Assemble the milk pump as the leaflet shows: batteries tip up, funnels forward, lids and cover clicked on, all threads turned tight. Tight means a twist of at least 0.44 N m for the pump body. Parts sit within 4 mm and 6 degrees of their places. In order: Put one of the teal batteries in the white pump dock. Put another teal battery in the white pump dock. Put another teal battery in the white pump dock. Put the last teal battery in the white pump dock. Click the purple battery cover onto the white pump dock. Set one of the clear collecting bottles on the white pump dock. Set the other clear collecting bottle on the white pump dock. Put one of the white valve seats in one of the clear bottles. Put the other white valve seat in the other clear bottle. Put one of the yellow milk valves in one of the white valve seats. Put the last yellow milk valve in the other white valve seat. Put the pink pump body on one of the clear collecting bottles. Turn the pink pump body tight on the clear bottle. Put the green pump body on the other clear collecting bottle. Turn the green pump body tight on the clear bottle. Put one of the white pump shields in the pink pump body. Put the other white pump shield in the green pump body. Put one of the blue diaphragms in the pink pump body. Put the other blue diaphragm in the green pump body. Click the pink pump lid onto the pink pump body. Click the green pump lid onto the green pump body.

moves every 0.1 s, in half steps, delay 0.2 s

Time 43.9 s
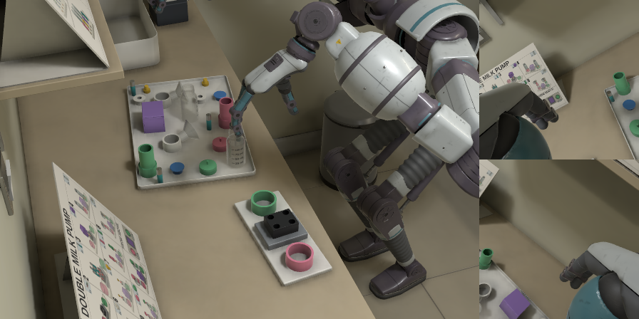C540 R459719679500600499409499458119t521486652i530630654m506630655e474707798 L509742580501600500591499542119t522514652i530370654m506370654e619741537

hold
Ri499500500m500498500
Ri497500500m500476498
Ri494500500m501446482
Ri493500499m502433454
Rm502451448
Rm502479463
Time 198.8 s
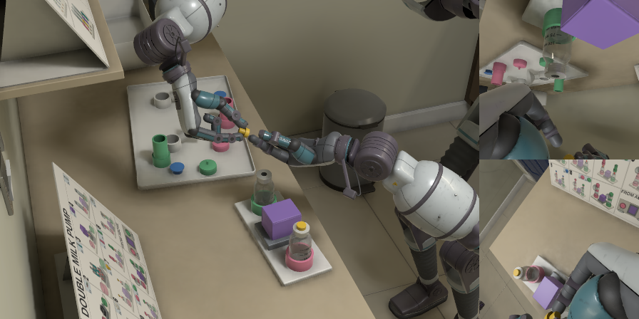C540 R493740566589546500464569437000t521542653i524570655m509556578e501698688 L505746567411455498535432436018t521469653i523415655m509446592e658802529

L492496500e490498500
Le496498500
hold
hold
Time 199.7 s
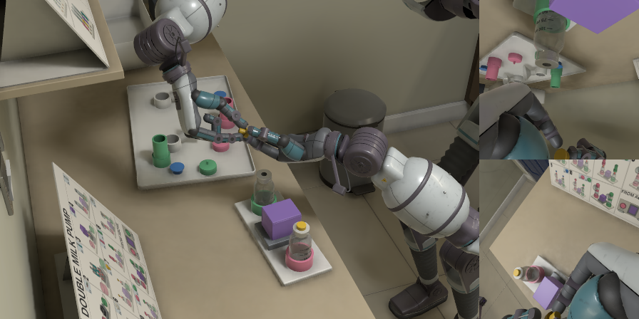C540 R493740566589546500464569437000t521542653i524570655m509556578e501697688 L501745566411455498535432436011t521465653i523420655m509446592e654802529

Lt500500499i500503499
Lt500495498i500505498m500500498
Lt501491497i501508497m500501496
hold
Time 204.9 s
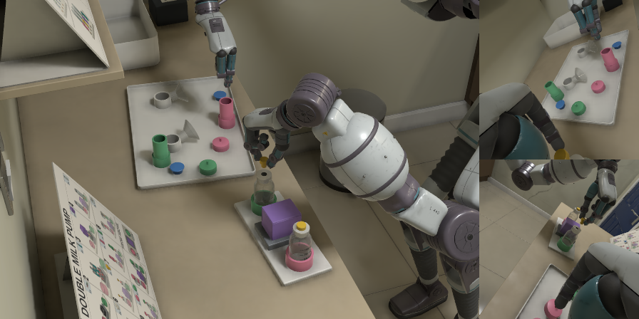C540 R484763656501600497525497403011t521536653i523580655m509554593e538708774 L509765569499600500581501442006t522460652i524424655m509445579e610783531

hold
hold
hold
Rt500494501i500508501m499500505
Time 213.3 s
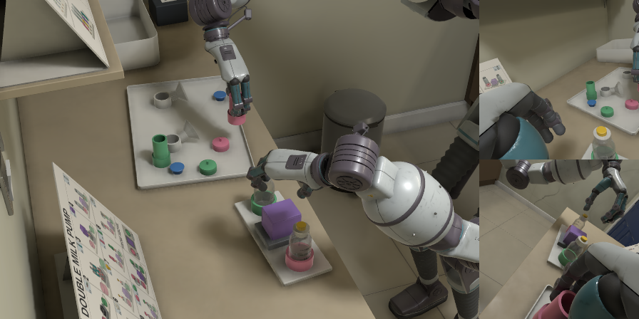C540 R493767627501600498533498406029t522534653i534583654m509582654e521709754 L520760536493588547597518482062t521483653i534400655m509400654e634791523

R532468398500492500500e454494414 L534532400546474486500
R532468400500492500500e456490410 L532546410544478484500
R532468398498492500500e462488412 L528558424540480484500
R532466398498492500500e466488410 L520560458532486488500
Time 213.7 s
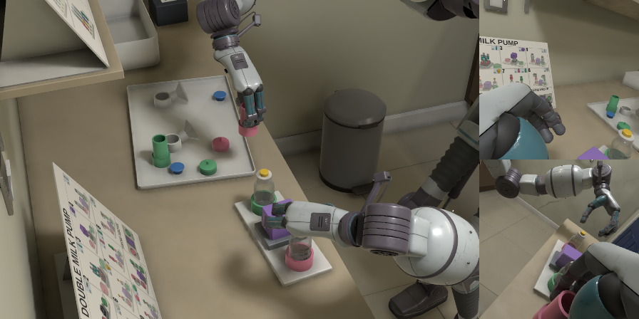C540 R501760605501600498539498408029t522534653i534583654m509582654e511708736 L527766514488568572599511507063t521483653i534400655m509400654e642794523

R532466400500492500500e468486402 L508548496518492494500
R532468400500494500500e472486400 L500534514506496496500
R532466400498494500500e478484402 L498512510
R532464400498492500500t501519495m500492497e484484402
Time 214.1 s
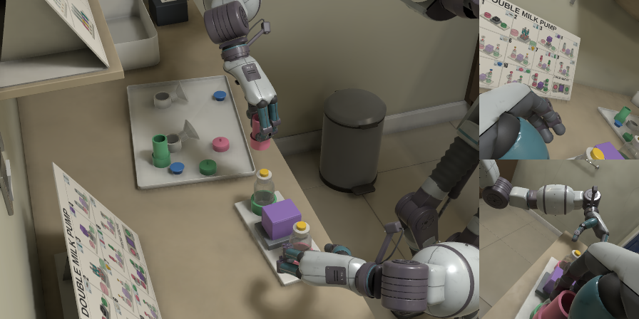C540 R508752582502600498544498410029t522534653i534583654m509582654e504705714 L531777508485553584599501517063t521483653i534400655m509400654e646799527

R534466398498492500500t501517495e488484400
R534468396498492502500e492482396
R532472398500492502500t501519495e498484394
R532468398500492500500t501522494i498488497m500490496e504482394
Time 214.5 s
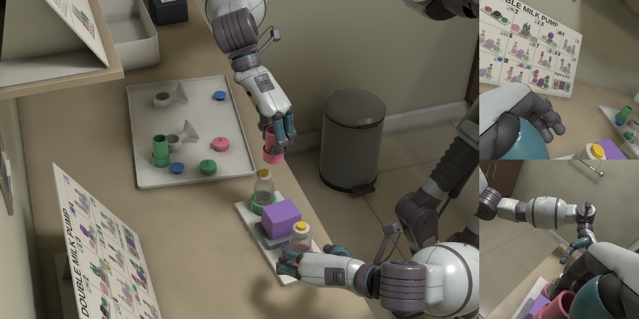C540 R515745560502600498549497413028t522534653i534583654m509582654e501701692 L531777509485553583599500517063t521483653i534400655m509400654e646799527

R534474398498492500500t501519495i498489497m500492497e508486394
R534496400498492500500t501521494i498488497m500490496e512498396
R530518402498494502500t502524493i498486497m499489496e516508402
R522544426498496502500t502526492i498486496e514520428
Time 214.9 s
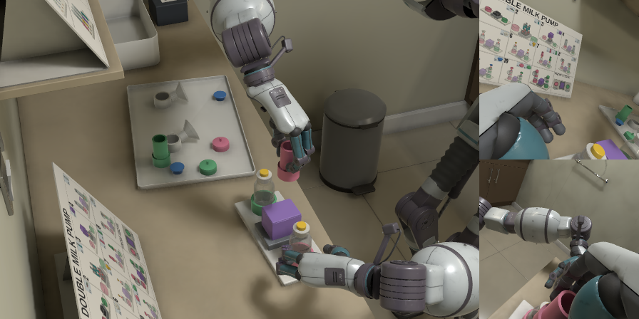C540 R522739538502600498555497416028t522534653i533583654m509582654e503699668 L531778509485553583599500517063t521483653i534400655m509400654e646799527

R512574464e506538468
R502576492e500540496
R498558502498500500500e500532502
R500534502e500518502
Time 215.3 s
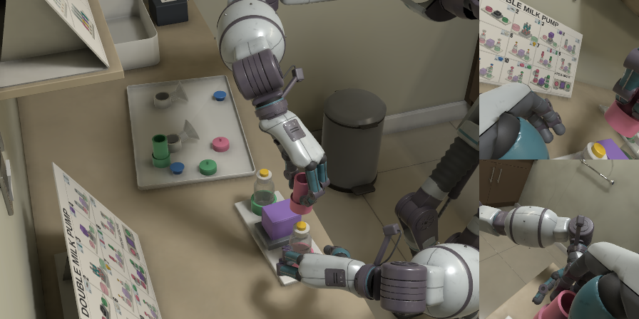C540 R527751525502600498557498418028t521534653i533583654m508582653e505705658 L531777508485553583599500517063t521483653i534400655m509400654e646799527

R502516500t501519495i499489497m500492497
Rt501517495i499490497m500493497
hold
hold
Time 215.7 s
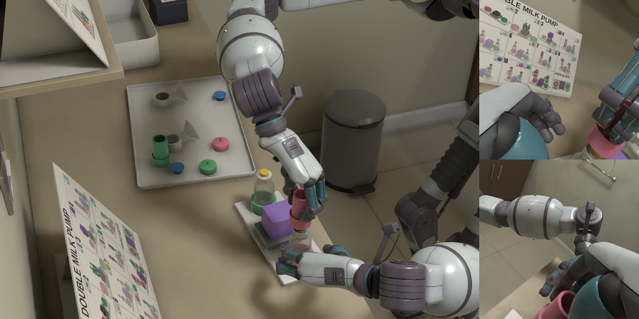C540 R526757525502600498557497418028t521534653i533583654m508582653e505707658 L531777509485553583599500517063t521483653i534400655m509400654e646799527

hold
R500506500502500498500 L496508512
R502512500504500496500 L494516526
R502518500504500496500 L492524538
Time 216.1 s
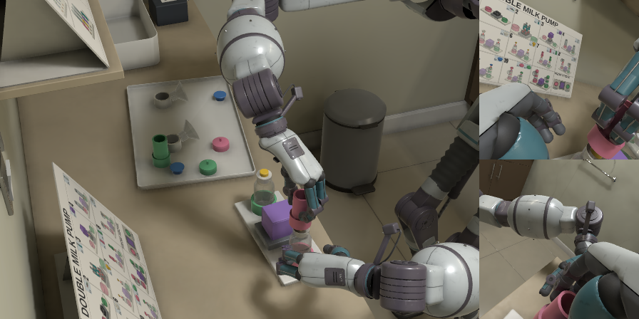C540 R526757525502600498557497418028t521534653i533583654m508582653e505707658 L530777509485553583598500517063t521483653i534400655m509400654e646799528

R500518500 L492524542
R500520500 L492528544
R500518500 L492526544e502520534
R500516500 L494520534
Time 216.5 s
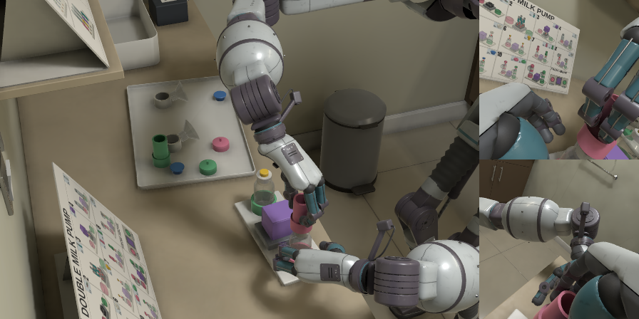C540 R527761525504600500557498418028t521534653i533583654m508582653e505710657 L529782517485553583599500517063t521483653i534400655m509400654e648803533

R500512500 L496514522
R500508500
L500502502
hold
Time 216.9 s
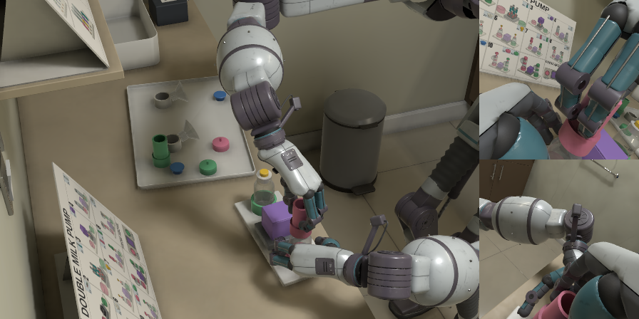C540 R527764525504600500557498418028t521534653i533583654m508582653e505712657 L528786524485553583599500517063t521483653i534400655m509400654e648806538

hold
R500500500t501520495m500492498 Lt500498500i500502500m500501500
Rt501521494i499489497m500491497 Lt500495500i500505500m500505500
Lt500491500i500508500m500508500
Lt500489500i500510500m500511500
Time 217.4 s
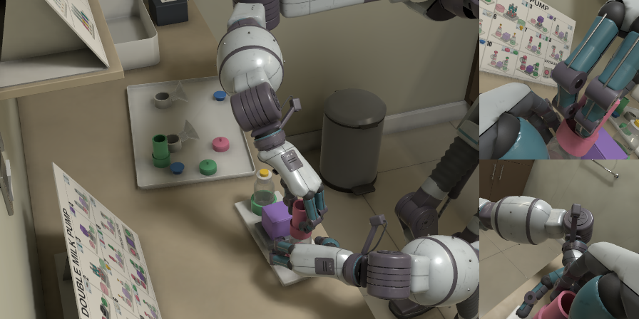C540 R527764525504600500557498418028t521534653i533583654m508582653e505712657 L528786524485553583599500517061t521483653i534401655m509401654e648806538

Lt500490500i500511500m500511500
Lt500501500i500501500m500505500
Lt500496499i500502499m500501499
Lt502481496i499508498m500506497
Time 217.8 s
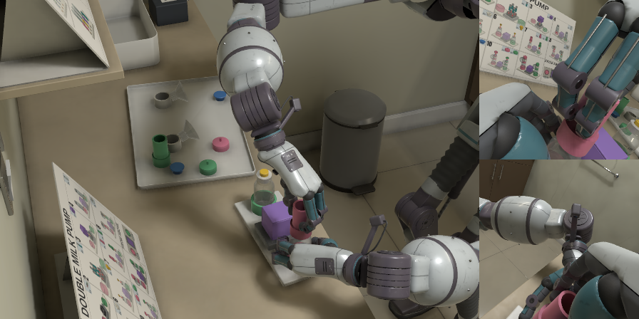C540 R527764525504600500557498418028t521534653i534583654m509582653e505712657 L528786524485553583599500517044t521475653i534411655m509411655e648806538

Lt503468492i498515497m499513495
Rt501520495m500491497 Lt503467491i498516496m499515495
R500500500500504500500 Lt503466491i498518496m499517495
R500500500500524500500 Lt503466490
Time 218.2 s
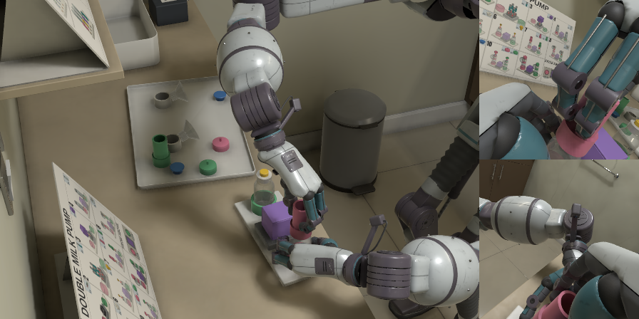C540 R527764525504600500557498418028t521534653i534583654m509582653e505712657 L528786524485553583599500517042t522473653i534411654m509411654e648806538

R500500502500546500500e490464534
R500500504500558500500 Li498518496
R500500504500560500500t503523493i498488497m500490496
R502500502498560502500t504527492i498486496m499488495
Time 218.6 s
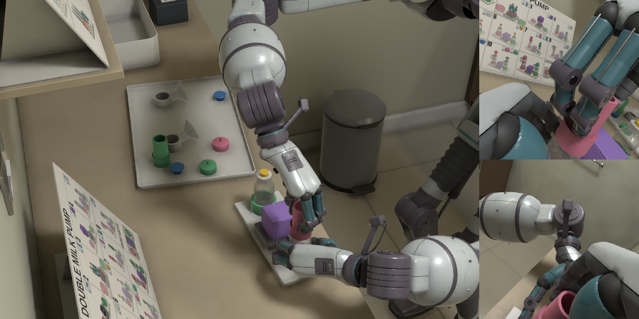C540 R527764525504600499536498407028t520534653i534583654m509582654e504705662 L528786524485553583599500517041t522473653i534411654m508411654e648806537

R502502500498562502500t504526492e498478512
R502502500500562502500e498514506
R500502500500564502500
R500502500500570502500
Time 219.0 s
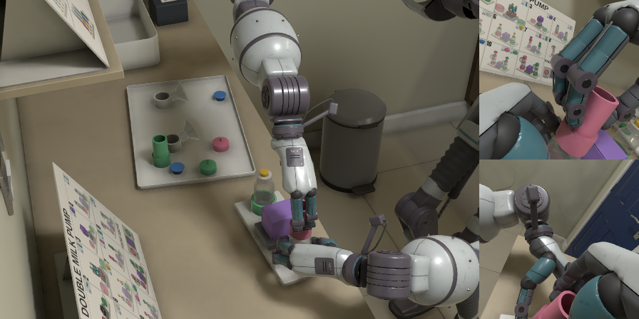C540 R527764525504600497492498400028t520534653i534582654m509582653e503701665 L528786524485553583599500517041t522473653i534411655m508411654e648806537

R502500500500576502500
R502502500500582502500e514494446
R502502498502590504500
R500500498502596504500e528494410
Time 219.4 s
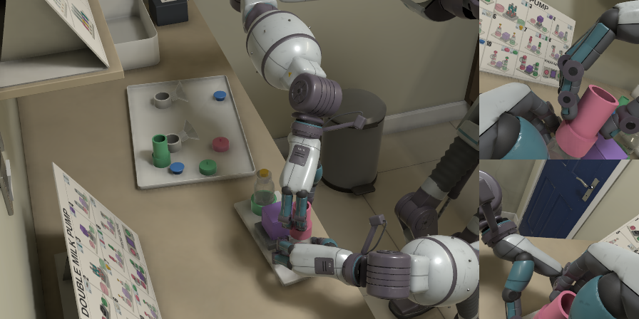C540 R527764525502600496442498418028t521534653i534582654m508582653e504701658 L528786524486553583599500517041t522473653i534411655m508411654e648806537

R502502498502598504500
R502500498502598504500e542506396
R502502498504598504500e548490396
R502500498504592502500e554450400
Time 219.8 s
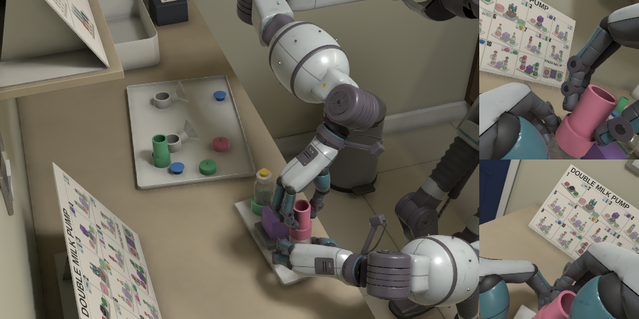C540 R527765525500600495403498475028t521534653i534582654m508582653e511702639 L528786524486553583599500517041t522473653i534411655m508411654e648806537

R500500498504576502500e552426418
R498498498504556504500e544436440
R498500500504528502500
R498500502502508502500
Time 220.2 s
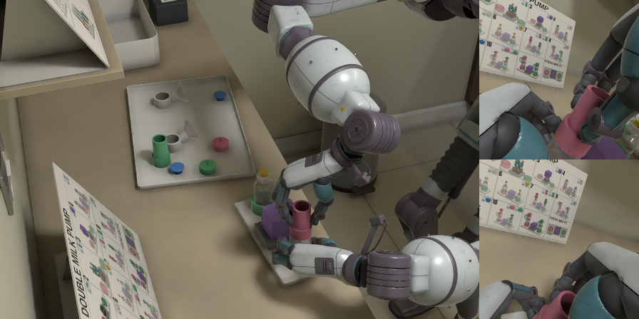C540 R528765524497600497407498535028t520534653i534582654m508582653e521691623 L528786524485553583599500517041t522473653i534411655m508411654e648806537

hold
hold
Rt503516496i498492498m500493498
Rt500503500i500499500m500499500
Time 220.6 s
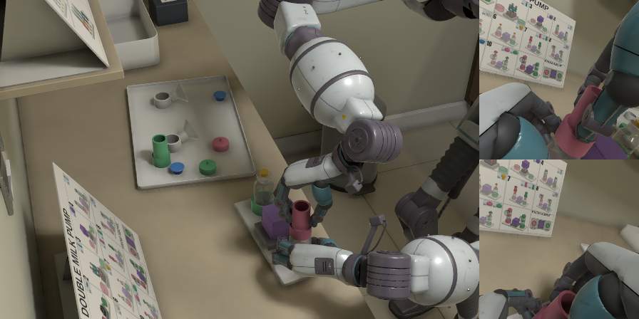C540 R527765525496600498409497542028t521534653i534582654m508582653e522690622 L527786524485553583599500517041t522473653i534411655m508411654e648806538

Rt500499500i500501500m500501500
hold
R500500500t500500499i500501500m500501500
Ri500501500m500501500
Rt500497500i500504500m500504500 Lt502467490
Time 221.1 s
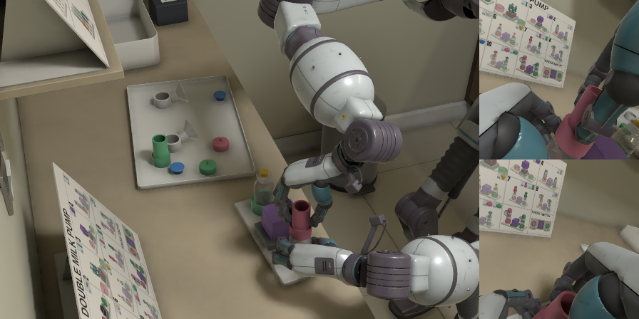C540 R527765525496600498409497542033t520531653i534584654m508584654e522690621 L528786524485553583599500517041t522473653i534411655m508411654e648806538

Rt501494500i500506500m500506500
Rt501493500
Rt501496500
R500500500500490500500t500499500e498490504
R500500500500466498500t500501501m501501501e486480526
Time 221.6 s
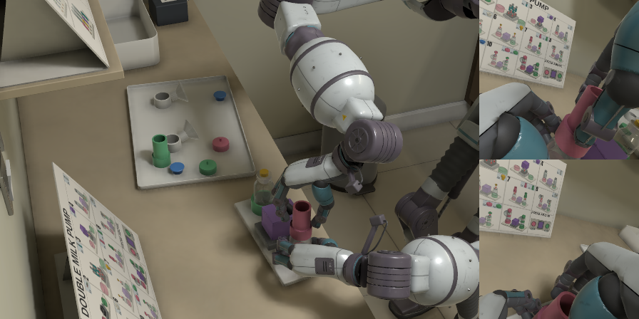C540 R527765525496600498409497542045t521525653i534590654m509589654e522690621 L528786524485553583599500517041t521473653i534411655m508411654e648806538

R498500502500440498500
R496500504498416498500i499500500e460476576
R498502504498402498500
R498498504498396498500e454488602
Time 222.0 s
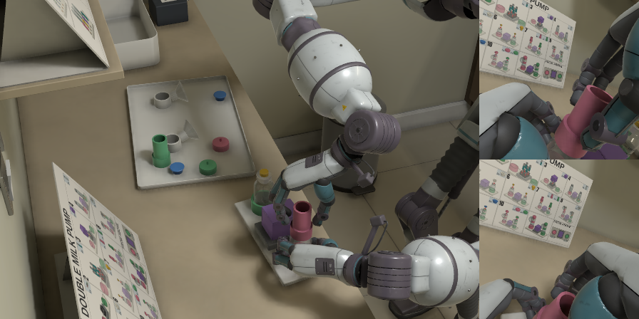C540 R527765524497600497400497502045t521525654i534590654m509590655e517685631 L528786524485553583599500517041t521473653i534411655m508411654e648806538

R500500502498396498500e456496608
R500500502498398498500
R498500502498404496500e470512588
R498502502498418496500e482494566
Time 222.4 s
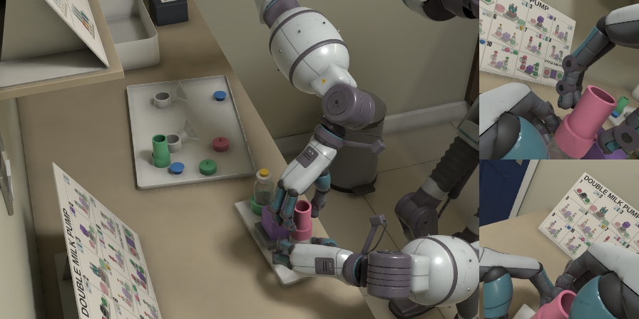C540 R527765525499600497426497433045t521526654i533590654m510590655e508684651 L528786524485553583599500517041t521473653i533411655m508411654e648806538

R496498500498430496500e490488546
R498498498498436496500
R498498498498440496500e492514524
R498500498498444496500
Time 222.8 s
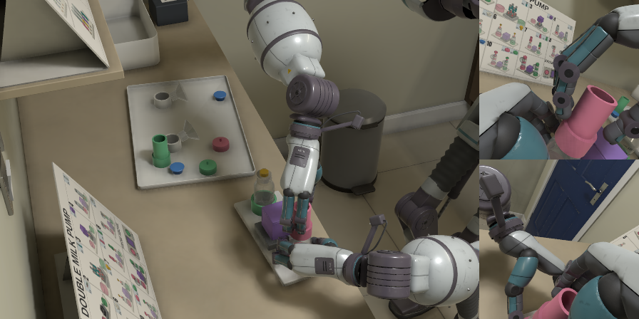C540 R527765525502600498473498404045t521526654i533590654m510590655e506683661 L528786524485553583599500517041t521473653i533411655m508411654e648806537

R498498498498446498500
R498500498498444498500e490572506
R498500496498440498500e492608496
R498502498500438498500e500618480
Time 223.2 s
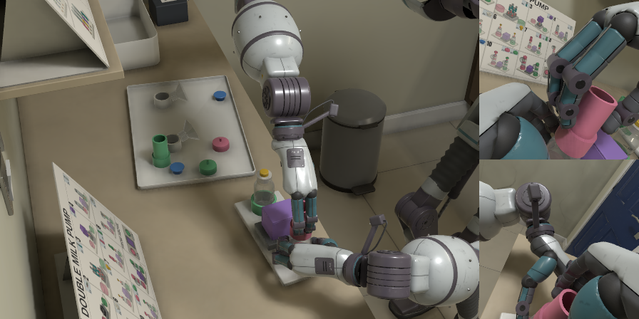C540 R527765525503600498515498401044t521526654i533590654m510590655e504692663 L528786524485553583599500517041t521473653i533411655m508411654e648806538

R498502500502436498500
R500500498500428498500
R502500496500418498500
R500500496502412498500e532524404
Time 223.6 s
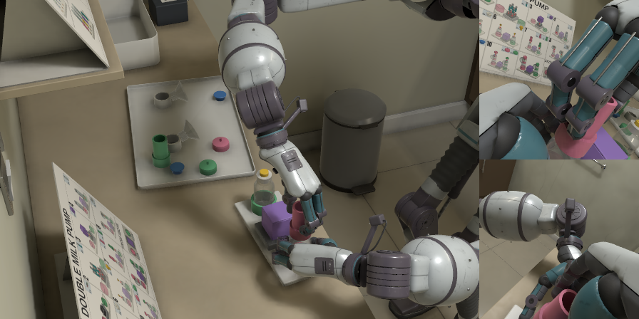C540 R526765525504600499560497420044t521526654i533590654m510590655e505712657 L527786524485553583599500517041t521473653i534411655m508411654e648805538

R500500494502404500500
R500498494502396500500e556490372
R502498496504394500500
R504496496504402502500e570474378
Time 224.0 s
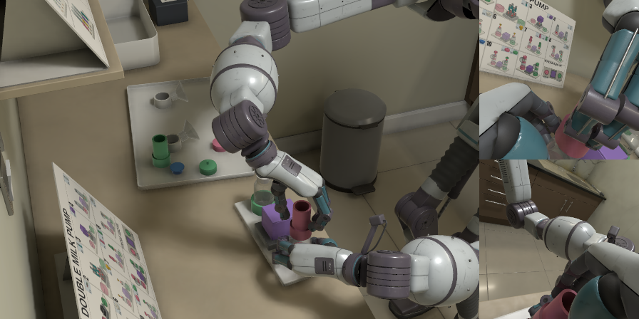C540 R526765525504600501598496479044t521526654i533590654m510590655e514715635 L527786524485553583599500517041t521473653i534411655m508411654e648806537

R504498498504418502500e562460402
R500496498504440502500
R500498500504470504500e526478464
hold
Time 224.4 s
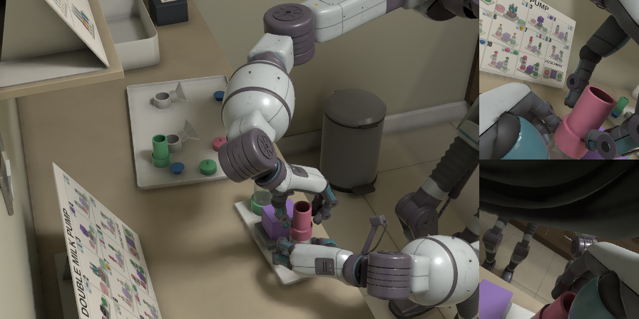C540 R527765524503600503592496539044t521526654i533590654m509590655e526709615 L528786524485553583599500517041t521473653i534411655m508411654e648805538

R498498502502500502500
R498500500
hold
hold
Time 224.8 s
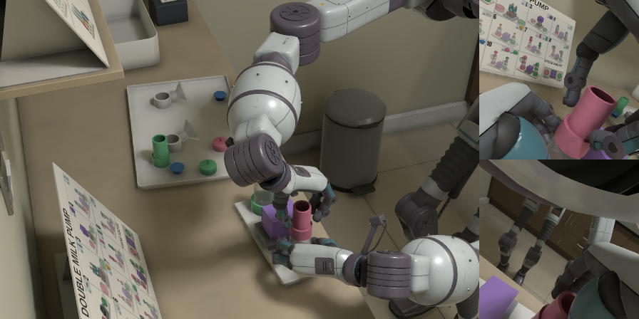C540 R527765524502600504591497542044t521526654i533590654m509590655e527708613 L528786524485553583599500517041t521473653i534411655m508411654e648806538

Rt500504500i500498500m500497500
Rt500506500i500495500m500495500
Rt500506500i500491500m500495500
Rt500505500i500496500m500495500
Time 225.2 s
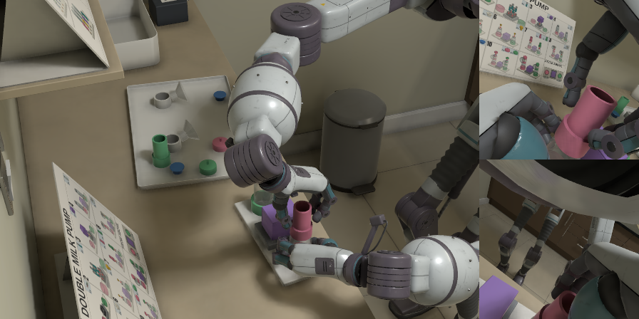C540 R527765524501600504591497542039t521529654i533588654m509588655e527708613 L528786524485553583599500517041t521473653i534411655m508411654e648806538

Rt500505500i500499500m500494500
Rt500502499i500499500m500499499
Rt500507498i500496499m499497498
Rt501510497i500494499m499496498
R500500500500510500500
R500500500500534500500m500495499
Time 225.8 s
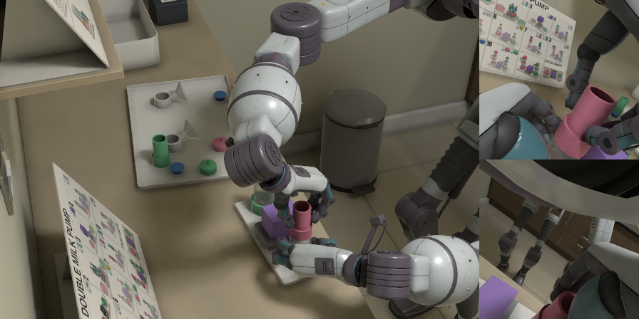C540 R527765524501600504591497542031t521533653i534584654m509585654e527708613 L528786524485553583599500517041t521473653i533411655m508411654e648806537

R498502502500562502500t501510498i499495499e454508566
R496502504498588502500t502511498i499494499m500494498
R496502506498604500500t502512497i499493498m500493498e426510624
R498502504498608498500t502513497
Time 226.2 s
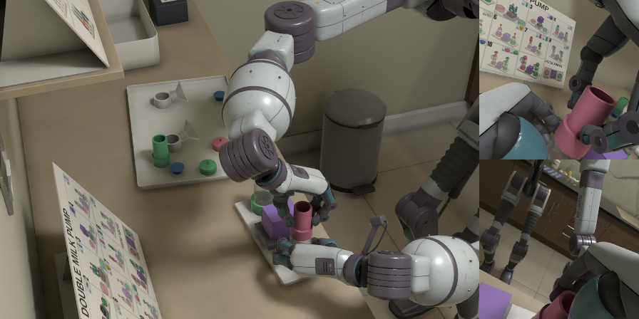C540 R527765524501600505599498510030t521534653i534583654m509585654e518710626 L528786524485553583599500517041t521473653i534411655m508411654e648806537

R500502504498606498500e444492628
R500502502496596500500
R500502502496588500500e470462594
R500504504496576500500
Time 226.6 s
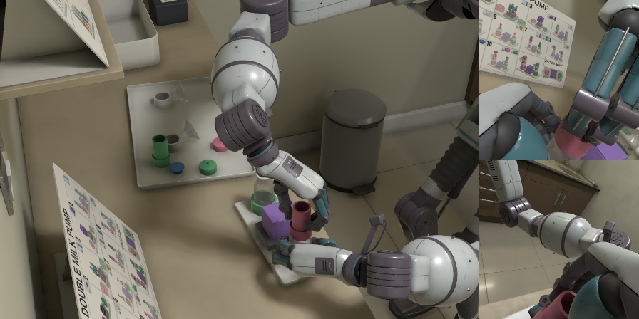C540 R527765525503600503578499437029t520534653i534583654m509584654e507707650 L528786524485553583599500517041t521473653i533411655m508411654e648806537

R500504502496566500500e488444552
R500504502498562500500
R500504502498560500500
R500502500498556500500e508422506
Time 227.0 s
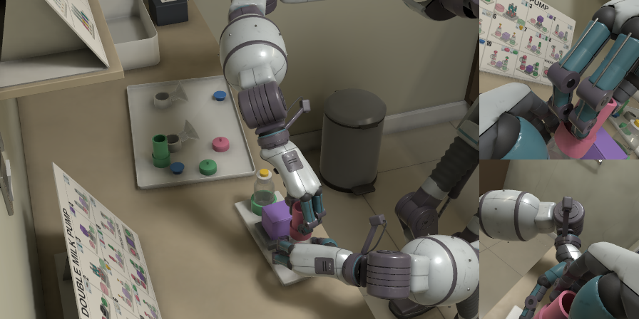C540 R527765525504600499534498406029t520534653i534583654m509584654e504695662 L528786524486553583599500517041t521473653i533411655m508411654e648806537

R500504502500554502500t504513497i498494499e508440502
R500504502500554502500e502488500
R502506500500556502500e494536502
R498504500500566502500e494564490
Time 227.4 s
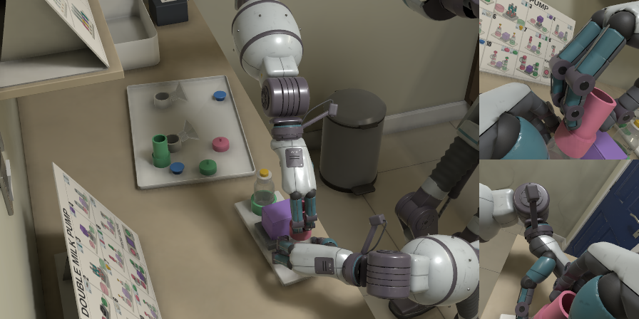C540 R527765525503600498493498400029t521534653i534583654m509584654e505685663 L528786524486553583599500517041t521473653i534411655m508411654e648806538

R500506500500576502500e496578480
R500504498500584502500
R502504498502592502500
R500502498502600504500e530500404
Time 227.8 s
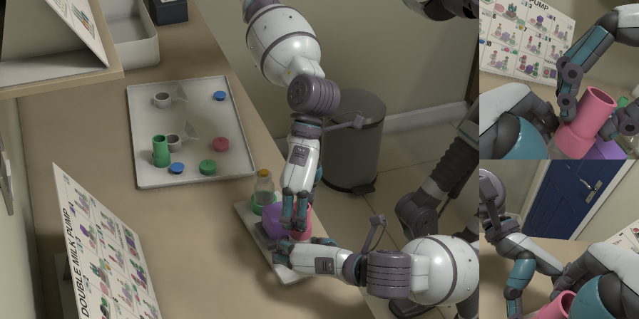C540 R527765525502600495445497417030t522534653i534583654m509584654e505697659 L528786524486553583599500517041t521473653i534411655m508411654e648806537

R502502498504606504500e540492390
R502502498504608502500e548488386
R500502498504610502500e554498386
R502502498506610504500e564474386
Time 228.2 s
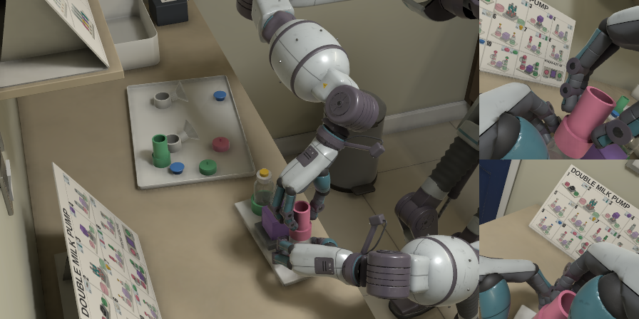C540 R527765525500600495403498477030t522534653i533583654m509584654e512697638 L528786524486553583599500517041t521473653i534411655m508411654e648806537

R502502498506608502500e572448390
R500500496504602502500e564476408
R500500498504588502500e548510434
R498502500504566500500t501513497i499493498e536510452
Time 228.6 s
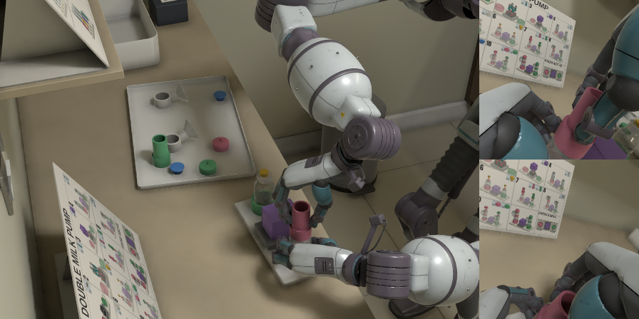C540 R527765524496600497416498554030t522533653i533583654m509584654e524691617 L528786524486553583599500517041t522472653i534411655m508411654e648806537

R498498500502534500500
R500500500502510500500
hold
hold
